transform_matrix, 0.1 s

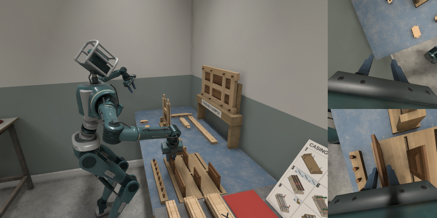R 314 -491 70, 7 30 -95, 97 -26 -1, 27. L 407 399 288, 41 11 -90, -74 -55 -40, 50. Base. Camera -124 -1293 692, 43 84 -33, 89 -46 -3
right matrix: 0.249 0.966 0.068 0.314 0.920 -0.258 0.296 -0.491 0.304 -0.011 -0.953 0.070; gripper: 0.027
left matrix: 0.537 -0.736 0.412 0.407 -0.831 -0.546 0.108 0.399 0.146 -0.401 -0.905 0.288; gripper: 0.050
base: 0.000 0.000 0.000

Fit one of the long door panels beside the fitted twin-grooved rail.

right matrix: 0.248 0.966 0.071 0.314 0.920 -0.258 0.295 -0.491 0.303 -0.008 -0.953 0.068
left matrix: 0.537 -0.736 0.412 0.407 -0.831 -0.546 0.108 0.399 0.146 -0.400 -0.905 0.288
